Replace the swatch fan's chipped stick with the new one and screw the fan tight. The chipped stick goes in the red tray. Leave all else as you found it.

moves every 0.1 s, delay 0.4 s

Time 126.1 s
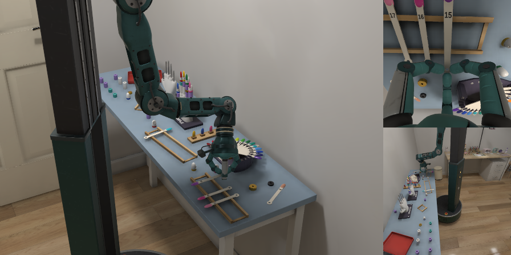C530 R525762619500600500499500600011t500485636i513507637m490506637e467682614

R500502500t500499500i501500500m499500500
Rt500498500i502501500m499501500
Rt500497500i502501500m498501500
Rt500496500i503502500m495503500
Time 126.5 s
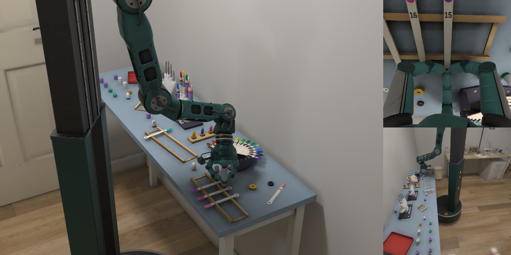C530 R525768619500600501499499600011t500485636i513507637m490506637e469682615

Rt500498500m495503500
hold
hold
hold
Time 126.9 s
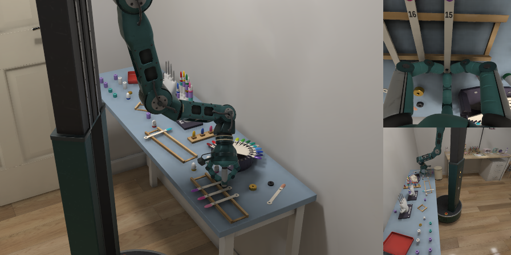C530 R525768619500600500499500600014t500484636i514508637m489506637e470682615

R500493500
R500485500
R499474500
R500466503
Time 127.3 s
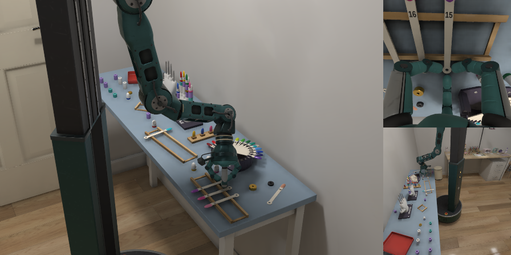C530 R525768619500600500499500600020t500481636i516509637m484509637e470682615

R503465516500499500500
R507470531500498500500
R510482545500497500500
R512494555500497501500
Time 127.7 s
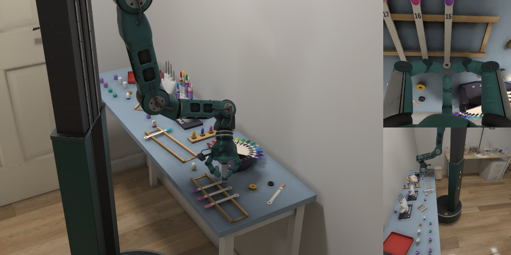C530 R525764619500600500499500600021t500481636i516509637m484509637e467682614

R512500559500497501500
R511501557500496500500
R509506545
R506512532501498500500
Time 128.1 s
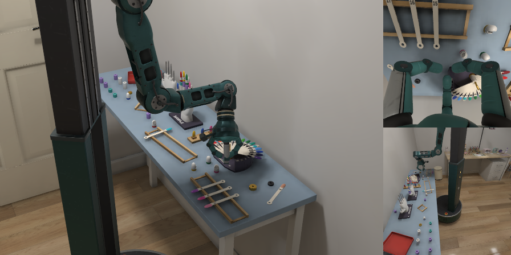C530 R527749631501600500496500600021t500481636i516509637m484509637e469682617

R503516516
R501516505
R500517499
R500516499
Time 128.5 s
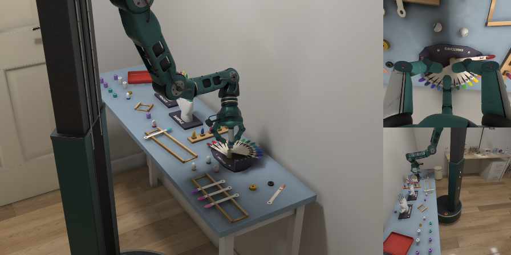C530 R532750655500600499492501600021t500482636i516509637m484509637e481677631

R500512500
R501506500
R501502500
hold
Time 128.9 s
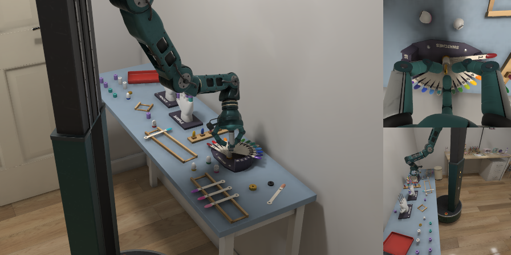C530 R532758659500600500491500600021t500482636i516509637m484509637e485674636

hold
R499501500t500504500i497498500m503498500
Rt500506500i495497500m505497500
hold
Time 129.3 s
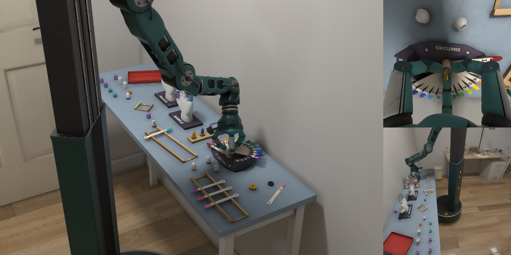C530 R532761659500600500491500600021t500482636i516509637m484509637e487673637

R500500499t500505500i495497499m505497499
Rt500500499i495497499m500500499
Rt500499499i495497499
Rt500502499i498499499m503498498
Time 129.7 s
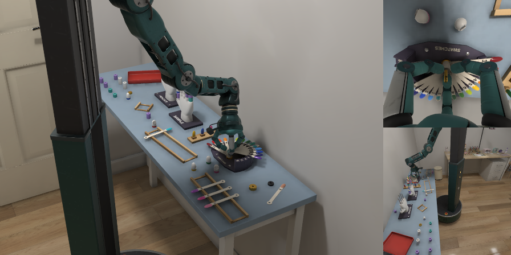C530 R532761659500600500491500600014t500486637i513508637m487508637e487672638

Rt500502499
hold
R500497500m504498498
R500493500
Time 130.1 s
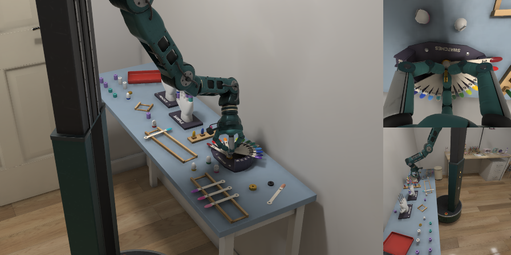C530 R532761659500600500490500600011t500485637i509505637m486508637e487673637

R500489499
R500486499
R500485500
R500485500
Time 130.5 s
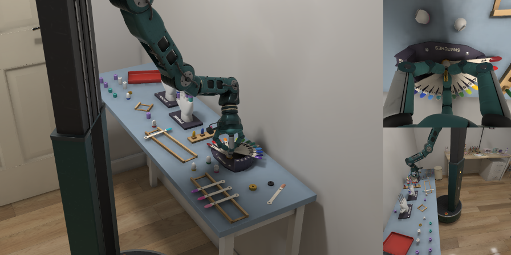C530 R532760659500600500491500600011t500486637i510506637m487508638e487673637

R500486500
R500488500
R500492500
hold
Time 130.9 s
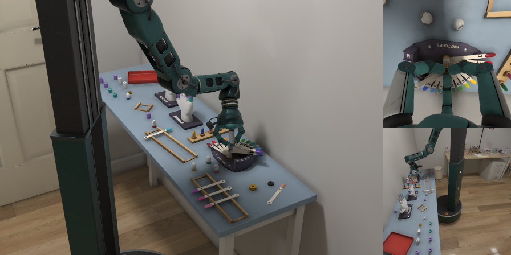C530 R532754659501600500491500600011t500486637i510506637m487508638e484674635

hold
hold
R497499493507515500500
R494497484514531499500
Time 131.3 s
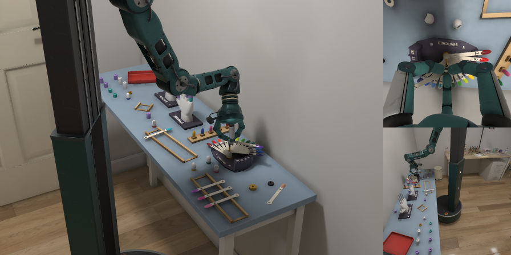C530 R532750659500600500491500600011t500486637i510506637m487507638e483675634

R490498477518543496500
R488499475518549493500
R487500475514552492500
R488500477509553493500
R488500478504553496500
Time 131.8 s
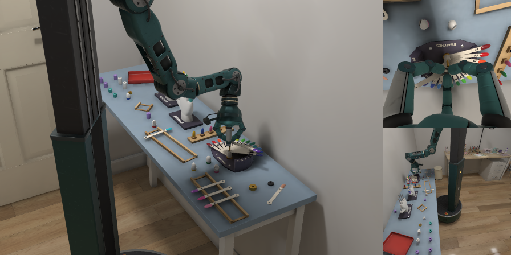C530 R531750656502599510513490599011t500486637i510506637m487507638e481678628

R489501478500553500500
R491501477499552505500
R491502477500552509500
R491510477503551514500
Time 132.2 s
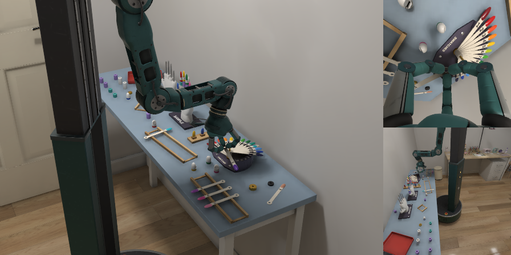C530 R527749646526594521574467559011t500486637i510506637m487507638e466682615

R493520478506546517500
R497531486507530517500
R500536494507512514500
R500529498505503508500
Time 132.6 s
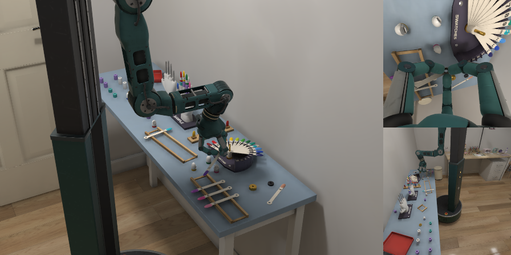C530 R523749637530595500595470498011t500486637i510506637m487507638e461683612

R499518500
R499510500
R500505500i500499499m502499499
R500503500t500501500m501500500
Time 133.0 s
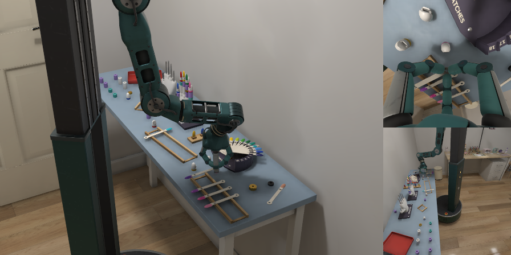C530 R520762629502600498583497445011t500486637i510506637m487507638e472682612

R500502500t500499500i501500500m499500500
Rt500498500i501501500m499501500
Rt500497500i502501501m498501500
Rt500496500i505503501m496502500
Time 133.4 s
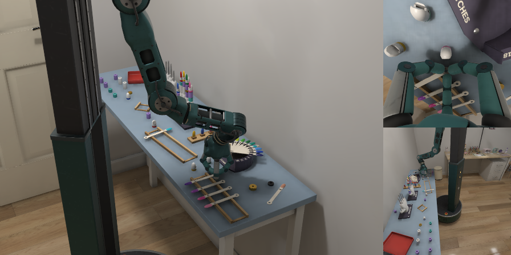C530 R520767629500600500583500444011t500486637i510506637m487507638e475681612

Ri505503500
Rm498501499
Rt500500499m500500499
hold
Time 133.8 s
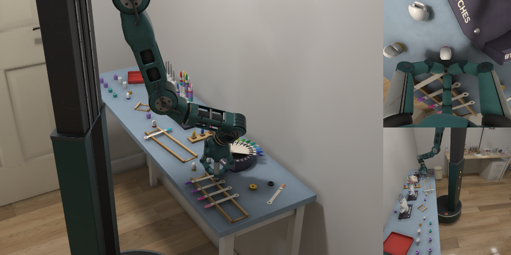C530 R520768629500600500583500444013t500484637i511506637m486508638e476681612

hold
hold
R500493500
R500485500
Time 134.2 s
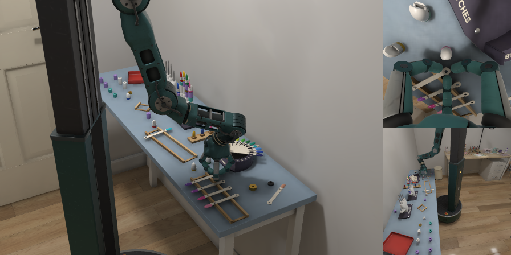C530 R520768629500600500583500444020t500481637i516509637m484509637e476681612

R500474501496499495500
R500465503493495489500
R501465509492480484500
R504472515492464482500
R507484519495455485500
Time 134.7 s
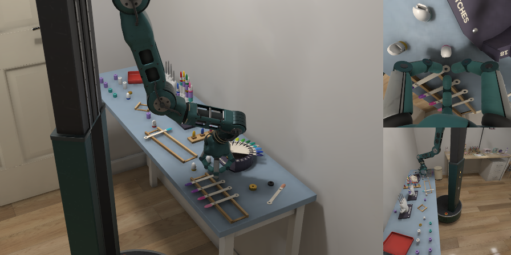C530 R520765629500600500583500444020t500481636i516509637m484509637e474681612

R509494519499451490500
R510499519500450495500
R510500519500450498500
R510500520499450501500
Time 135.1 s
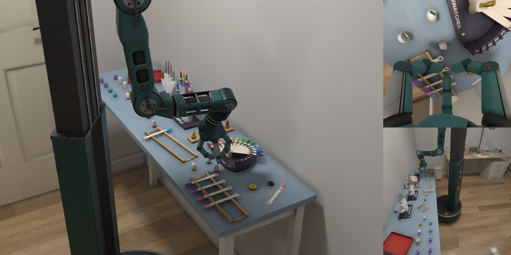C530 R521751632523597494593476471020t500481636i516509637m484509637e462683612

R510500521497450504500
R510500522492450507500
R511500522487450508500
R511499522485450506500
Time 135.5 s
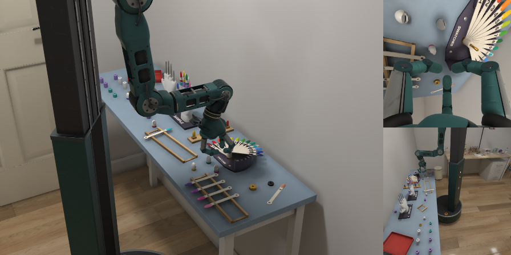C530 R525749641530594514585466540020t500481636i516509637m484509637e463683613

R509500522486452503500
R507506519488459501500
R505512514491468499500
R502516507495482498500
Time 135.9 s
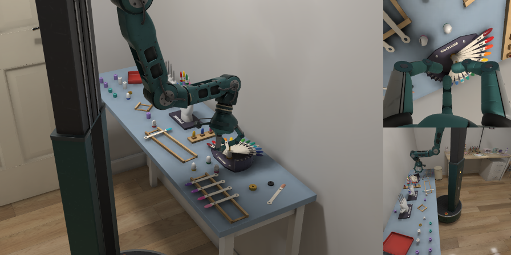C530 R529749651508598518535480591020t500481636i516509637m484509637e475680622

R500517502499494499500
R501518500
R500517500500500500500
R500512500
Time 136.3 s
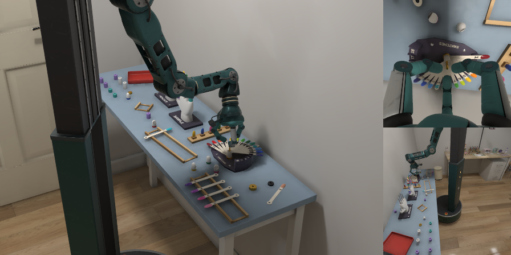C530 R532752658499600501475498597020t500481636i516509637m484509637e481676632

R500507500
hold
hold
hold
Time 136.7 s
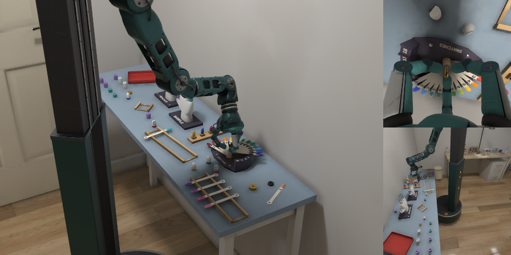C530 R532760659500600500470500595020t500481636i516509637m484509637e483675635

R500501499t500505500i495497500m505497500
hold
R500501500t500505500
Rt500504500i495497499m505497499
